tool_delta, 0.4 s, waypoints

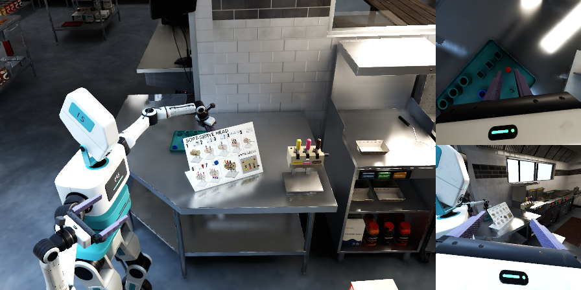R -421 954 1011, 60 7 80, 77 23 -60, 128. L -82 1318 2056, 26 93 28, 73 0 -68, 34. Base. Camera 1397, -2 56 83, 100 4 0

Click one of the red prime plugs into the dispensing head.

R500500500 L500499537500500500500 B500500500
